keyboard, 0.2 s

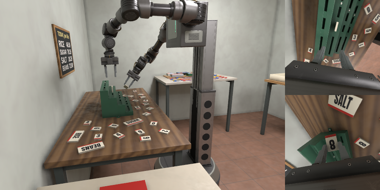R -141 291 1465, -58 78 -23, 80 59 1, 35. L -217 162 1162, 0 100 1, 98 0 18, 47. Base. Camera 419, -1 25 97, 100 4 0

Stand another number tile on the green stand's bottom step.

R> d4 s18 k7 e10 l1 x8
